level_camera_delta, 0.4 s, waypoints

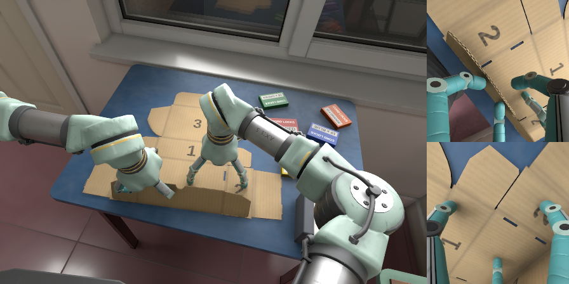R 28 605 348, 0 100 1, -6 1 -100, 142, tips 0 -78 146, 69 40 146, -70 40 146. L -133 568 284, 6 98 17, 11 -17 98, 44, tips 0 31 133, 26 -13 132, -27 -13 132. Base. Camera 620, 2 81 58, 100 -2 0

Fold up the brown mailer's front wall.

R501512497500499499497t500501501i499499501m503500501 L470494449506510467502t500501501i501499502m500498501 B500500500
